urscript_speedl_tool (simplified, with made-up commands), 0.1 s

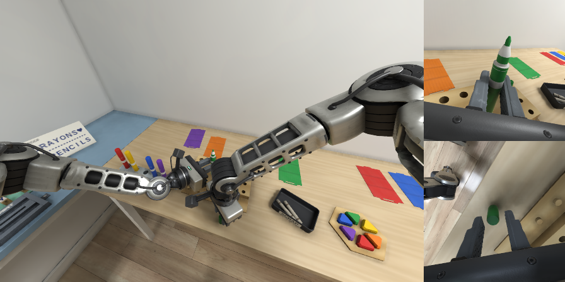R 30 466 190, 0 100 0, -48 0 88, 32. L 12 385 341, 79 14 60, 61 -1 -79, 17. Base. Head 5 40. Camera 514, 0 64 76, 100 0 0

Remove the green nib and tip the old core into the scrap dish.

right: speedl(in_tool([0.000, 0.004, -0.222, 0.00, 0.00, 0.00]), a=5)
right: rq_move(182)
left: speedl(in_tool([0.000, 0.000, 0.000, 0.00, 0.00, 0.00]), a=5)
left: rq_move(255)
set_base([0.000, 0.000, 0.00])
set_head([0.00, 0.00])
